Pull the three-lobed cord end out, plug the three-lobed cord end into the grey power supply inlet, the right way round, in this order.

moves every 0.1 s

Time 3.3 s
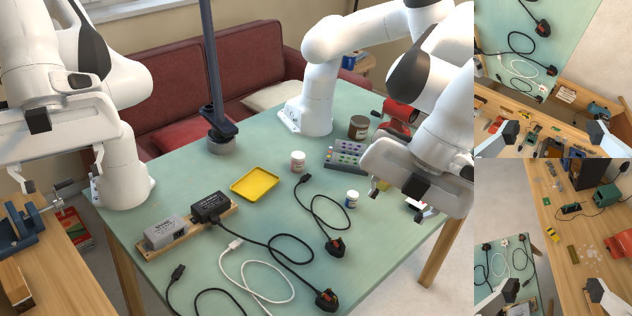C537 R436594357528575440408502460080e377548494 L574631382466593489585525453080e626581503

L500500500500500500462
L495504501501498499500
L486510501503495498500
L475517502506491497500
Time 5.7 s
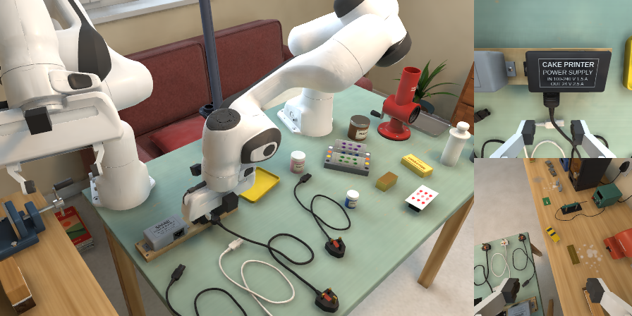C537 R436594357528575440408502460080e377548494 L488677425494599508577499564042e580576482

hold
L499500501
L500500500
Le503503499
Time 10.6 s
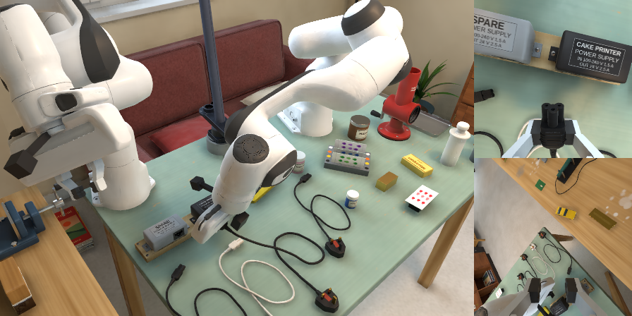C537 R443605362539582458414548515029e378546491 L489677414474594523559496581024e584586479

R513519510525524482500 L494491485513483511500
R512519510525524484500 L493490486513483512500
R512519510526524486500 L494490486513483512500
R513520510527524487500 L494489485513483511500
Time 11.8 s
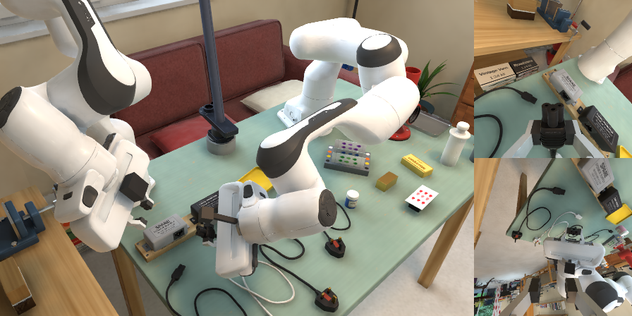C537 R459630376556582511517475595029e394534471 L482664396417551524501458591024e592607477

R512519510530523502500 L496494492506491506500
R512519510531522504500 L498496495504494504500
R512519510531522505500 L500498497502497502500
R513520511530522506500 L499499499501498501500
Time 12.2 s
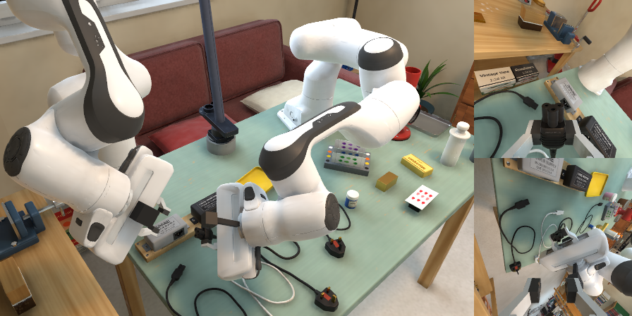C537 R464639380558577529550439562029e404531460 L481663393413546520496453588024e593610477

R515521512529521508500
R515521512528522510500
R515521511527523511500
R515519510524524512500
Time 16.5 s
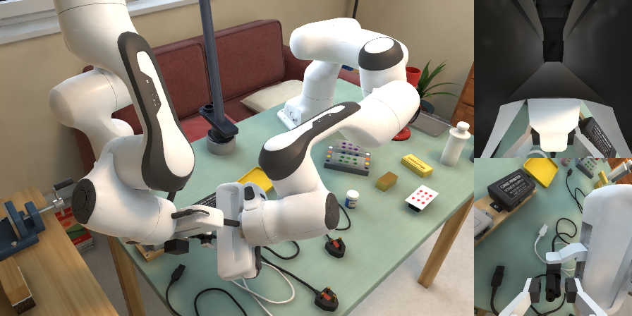C537 R480659392558571540581447476029e425532444 L481663393413545520496453588024e593610477

hold
R500500500500500500471
hold
hold
hold
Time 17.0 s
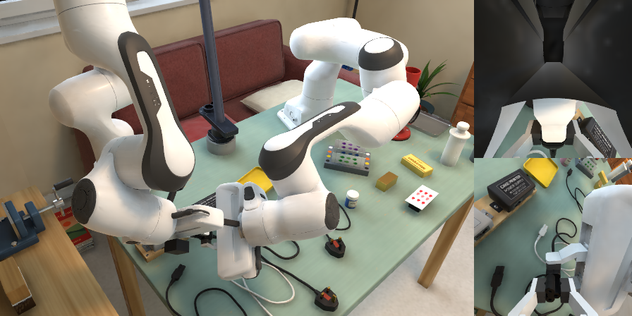C537 R480659392558571540581447476016e425532444 L481663393413545520496453588024e593610477

hold
hold
L500500500500500500516
hold
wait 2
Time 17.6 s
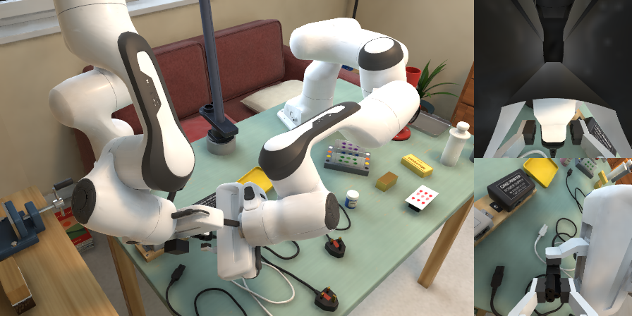C537 R480659392558571540581447476015e425532444 L481663393413545520496453588040e593610477

hold
hold
R500500500489487492500
R500500500478473484500
R500500500472466481500
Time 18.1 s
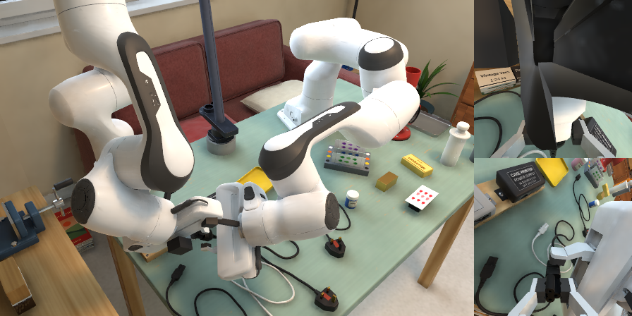C537 R480659392558570540576435503015e425532444 L481663393413545520496453588040e593610477

R500500500470464480500
R500500500470463479500
R499500500470463479500
R500500500469463479500
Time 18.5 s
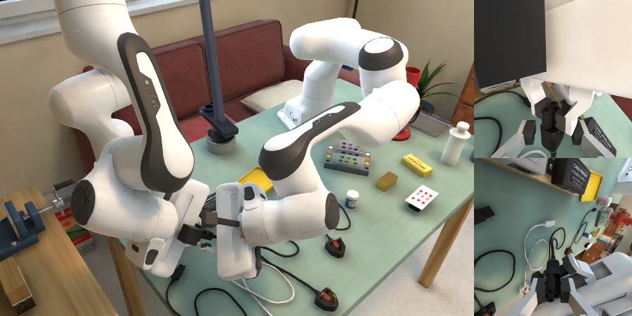C537 R480659392558570541533434567015e426532444 L481663393413545520496453588040e593610477

R500500500469463479500
R500500500470463480500
R500500500470463479500
R500500500469463479500
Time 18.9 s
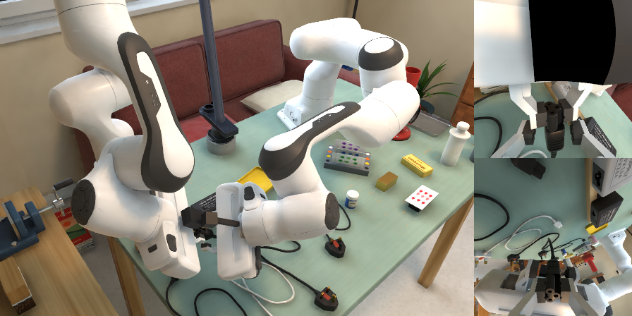C537 R480659392558570541468474591015e426532444 L481663393413545520496453588040e593610477

R500500500469464479500
R500500500470463479500
R500500500470463480500
R500500500471466481500
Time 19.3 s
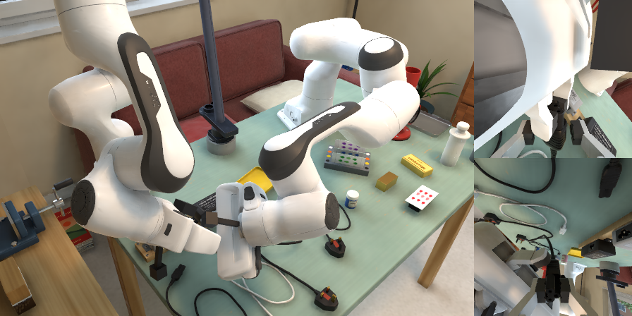C537 R480659392558571541424530557015e426532444 L481663393413545520496453588040e593610477

R500500500475470483500
R500500500486482490500
R500500500496494497500
hold
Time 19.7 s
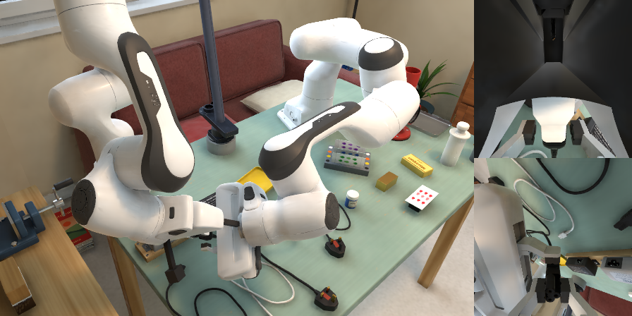C537 R480659392558571541419553524015e426532444 L481663393413545520496453588040e593610477

hold
L500500500500500500460
hold
hold
hold
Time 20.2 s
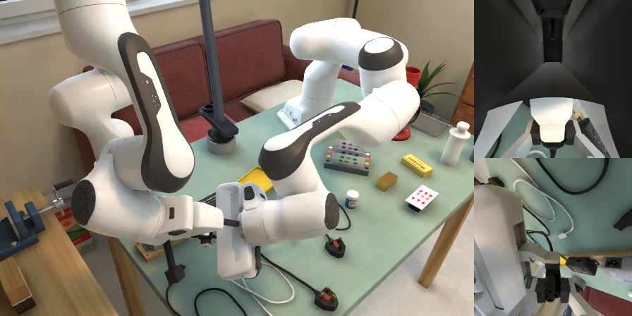C537 R480659391558571541419553524016e426532444 L480663394413545520496453588025e593610477

hold
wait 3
R500500501500500500514
hold
hold
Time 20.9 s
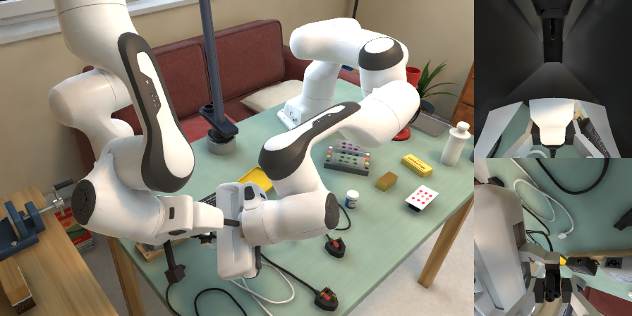C537 R480659392558571541419553524027e426532444 L481663393413545520495453588024e593610477

hold
hold
hold
R494493496
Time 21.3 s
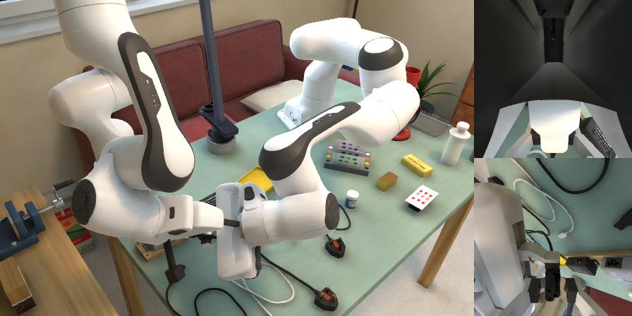C537 R480659392558571541418553524029e426532444 L481663393413545520496453588024e593610477

R487485491 L500500500500501500500
R481478486 L499502502498504498500
R478474483 L498504503495507496500
R475472476 L496506505492510494500
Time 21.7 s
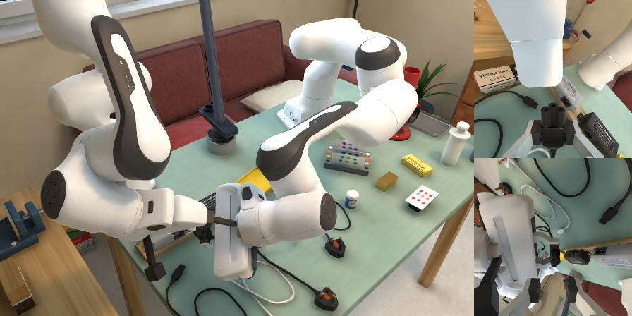C537 R472649385558571540419553524029e418531448 L480664394417550524501458591024e591609476

R473473470 L497508505490512492500
R472476464 L496509506488514490500
R473479462 L495510506487516489500
R475482463 L495510507487517488500
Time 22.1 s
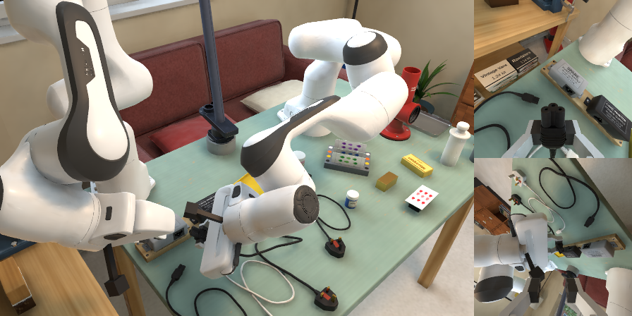C537 R460638370558571540419553524029e417531446 L478668397431566531517473595024e584605475

R477484466 L495510506487517488500
R482487471 L495510506486517488500
R485490476 L495511507487517488500e482493500
R490492483 L496510506487516489500
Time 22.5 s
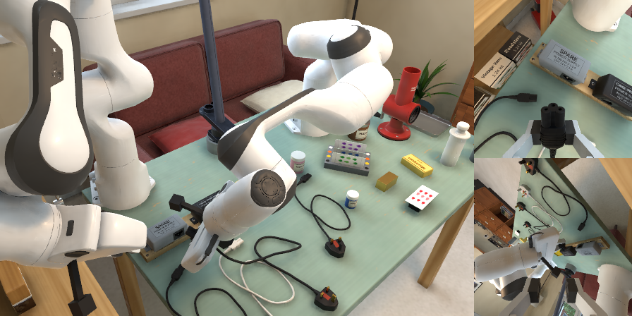C537 R452633358558571541418553524029e420533439 L476673400452582531538487592024e575601474

R492495489 L496511505487516489500
R496498494 L495509506486517489500
L495509506486517489500
L495510505486517489500
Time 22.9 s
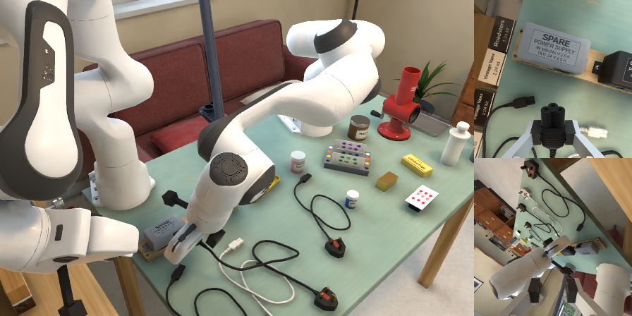C537 R450632355558571541419553524029e421533437 L474677402474594522559497581024e568597475

L495510506487516489500
L495510506488515490500
L495511506489513491500
L494514507493509494500
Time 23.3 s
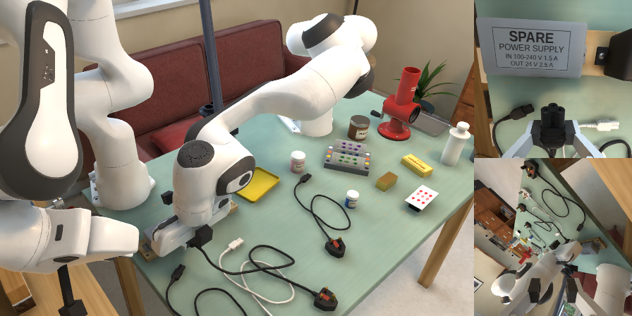C537 R450632356558571541419553524029e421533437 L473681404490599511574500568024e562594476

L493517508496505496500
L496515506
L496509504
L498504502
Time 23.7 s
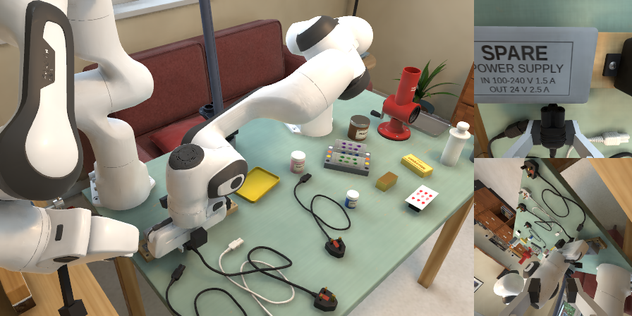C537 R450632356558571541419553524029e421533437 L470687407494600508577499564024e559595476

hold
hold
hold
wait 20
L498500502499501500500
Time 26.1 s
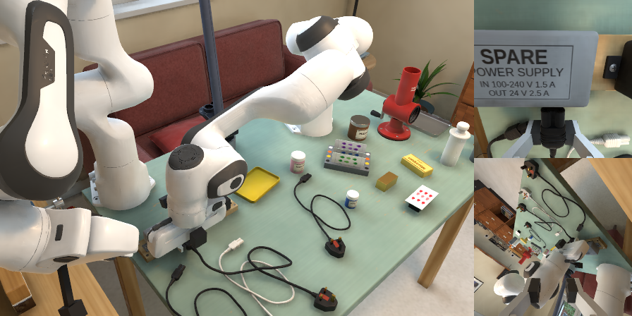C537 R450632356558571541419553524029e421533437 L470688407494599508577499564024e559595476

L496500503
L496500504
L497500503
L498500503
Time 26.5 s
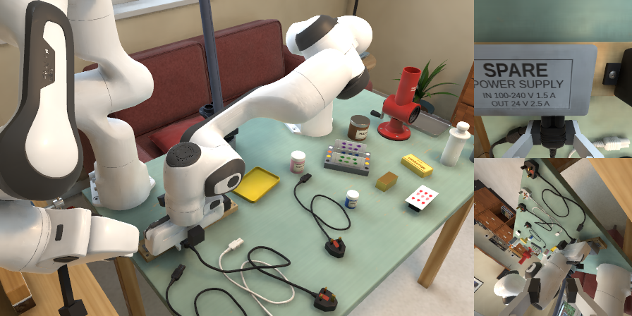C537 R451632356558571541419553524029e421533437 L469688409494600507577500564024e558595477

L497500504
L497500504
L496500505
L494500507
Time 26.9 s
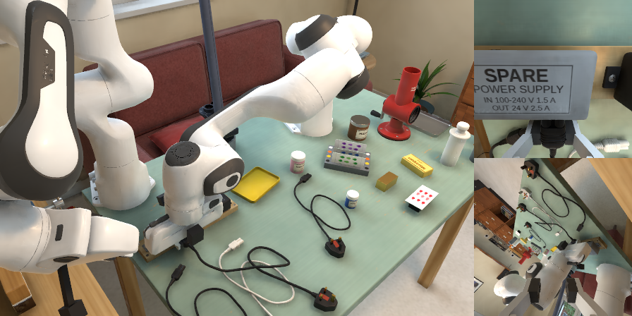C537 R450632356558571541419553524029e421533437 L468688409494600507577500564024e558595477

L493500508500501500500
L496500505
L495500507
L494500508
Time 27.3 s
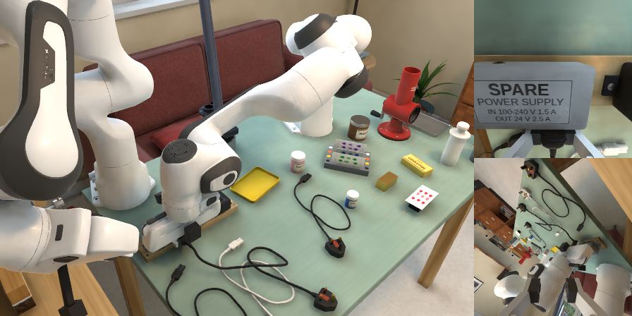C537 R450632356558571541419553524029e421533437 L466688411494600506577500564024e557594477

L494500508
L493500509
L492500511501501500500
L490500512
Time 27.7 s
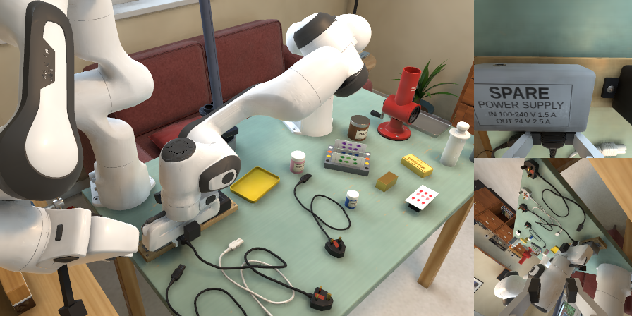C537 R450632356558571541419553524029e421533437 L466688412495600505576500565024e557594477

L490500513
hold
hold
L497500504
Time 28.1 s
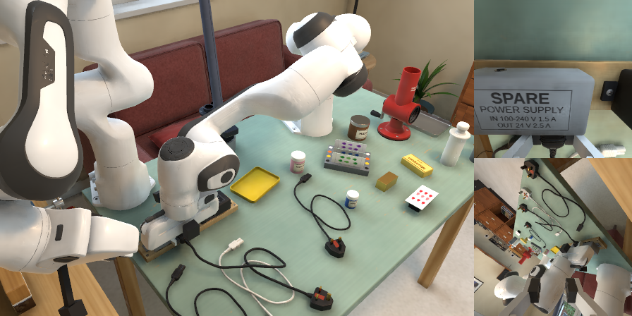C537 R451632356558571541419553524029e421533437 L466688412495600506576500565024e557593477

L501500499e503505498
L502500498
L503500498
hold
hold
L500500500
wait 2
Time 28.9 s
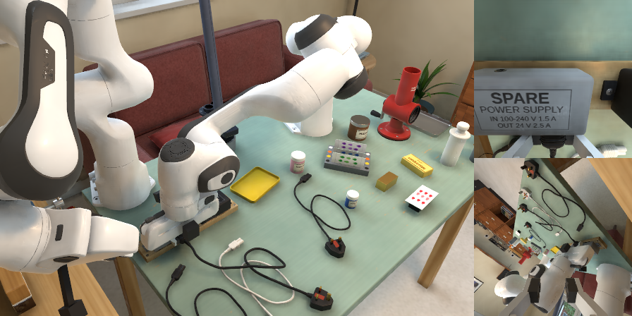C537 R451632356558571541419553524029e421533437 L466688412495600507577500564024e557595477

hold
L500500500500500500520
hold
hold
hold
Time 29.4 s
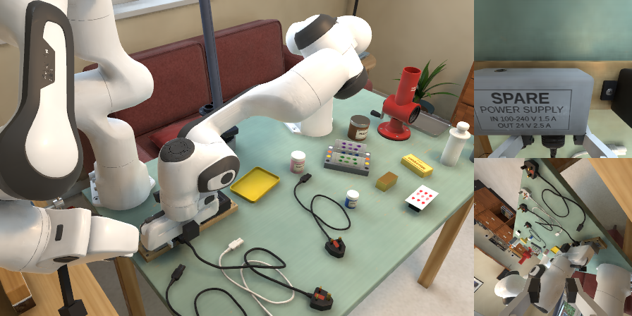C537 R450632356558571541419553524029e421533437 L466688412495600507577500564044e557595477

hold
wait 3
L502491498
L504481496
L505470495499500501500
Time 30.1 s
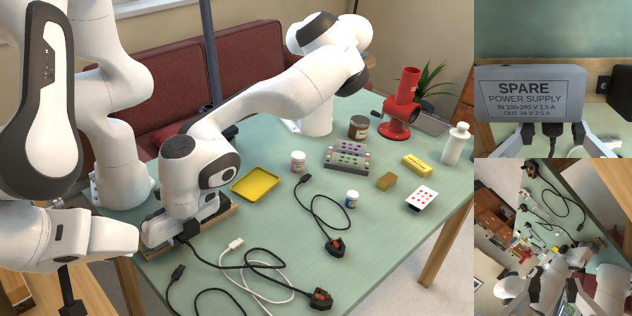C537 R450632356558571541419553524029e421533437 L466684411495600507577500564044e558592477

L504466497497500502500
L506466499493499504500
L510470501489499506500
L513475501486499507500
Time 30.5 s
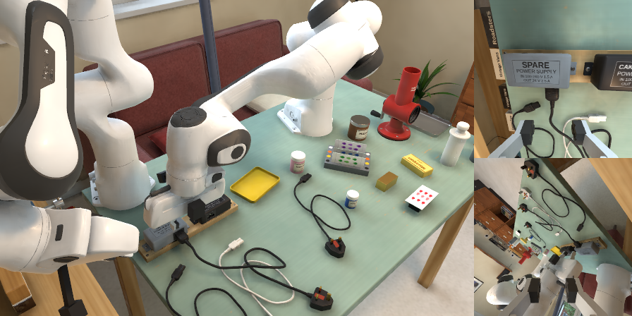C537 R451632356558571541419553524029e421533437 L469671411490600499576508564044e566581480

L512477502486499508500
L512479502486499508500e522477512
L511479502487499508500
L510482502488499507500
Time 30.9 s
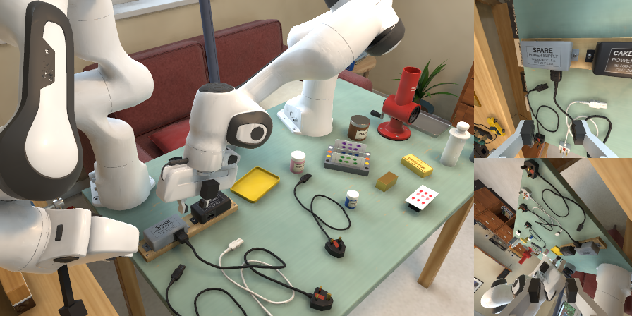C537 R451632356558571541419553524029e421533437 L475660412478594474572534561044e575569486

L508484502490499506500
L507488501492499504500
L505491500494500503500
L502495501
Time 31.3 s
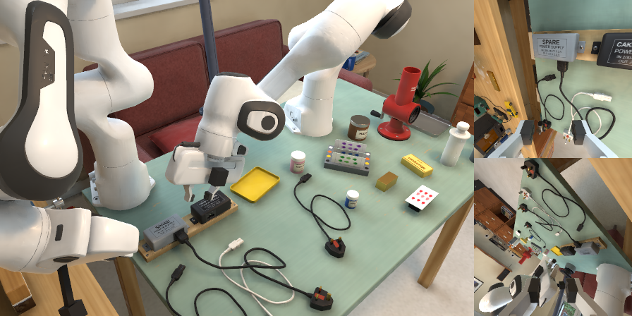C537 R451632356558571541419553524029e421533437 L477654413472588461569546556044e577562490

hold
hold
hold
hold
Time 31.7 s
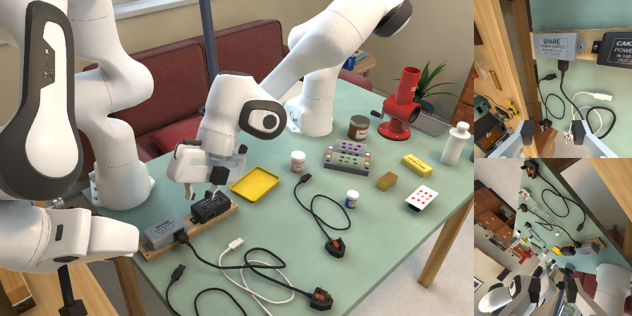C537 R451632356558571541419553524029e421533437 L478654413472588461569547556044e577562491

hold
hold
hold
hold
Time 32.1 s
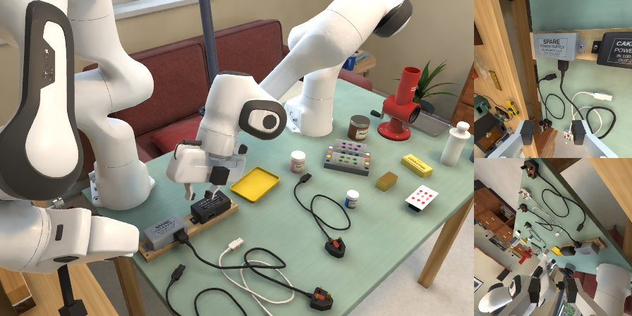C537 R451632356558571541419553524029e421533437 L478654413472588461569547556044e577562490

hold
hold
hold
hold
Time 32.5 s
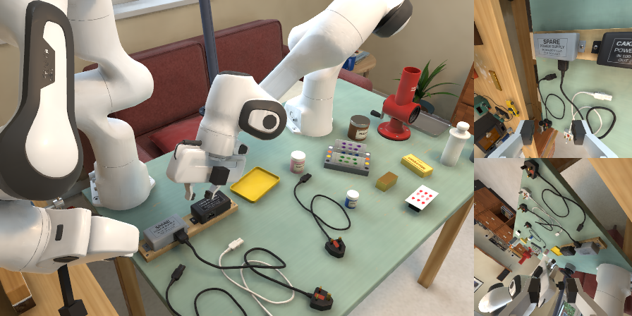C537 R451632356558571541419553524029e421533437 L478654413472588461569547556044e577562490

done
